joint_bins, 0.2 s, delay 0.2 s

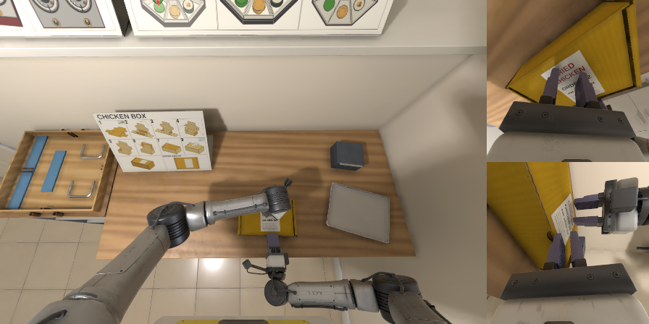R joints 5 32 -96 102 -73 -88 21, 216 -109 103, 97 1 -24, 24 0 97, 12. L joints 33 1 -81 85 33 -90 34, 323 -106 107, 0 0 -100, -72 -70 0, 30. Torso joints 612. Base. Head 0 69. Camera 216 0 885, 36 0 -93, 0 -100 0

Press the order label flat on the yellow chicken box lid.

125 146 124 138 123 126 136 142 127 128 127 125 127 131 127 81 127 128 128 128 128 128
